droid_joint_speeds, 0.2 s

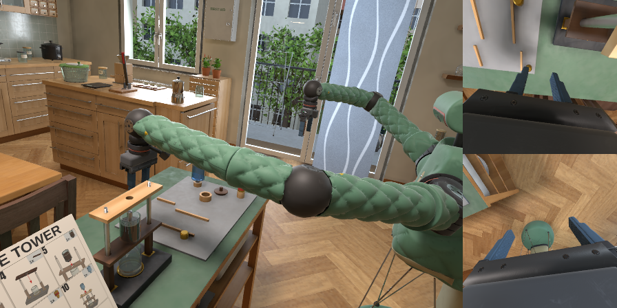R joints 115 49 -94 115 -69 97 -114, 658 -186 261, 0 0 -100, 0 -100 0, 110. L joints 113 55 -111 60 101 -92 5, 905 676 195, 5 0 -100, -3 100 0, 44. Torso joints 452. Base. Camera 244 1307 660, 45 -82 -35, -86 -51 10

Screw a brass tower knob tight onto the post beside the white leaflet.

[0.00, 0.00, 0.00, 0.00, 0.00, 0.00, 0.00, 0.00, -0.17, -0.18, -0.06, -0.23, 0.08, 0.14, 1.08, 0.60, -0.003, 0.000, 0.000, 0.00]
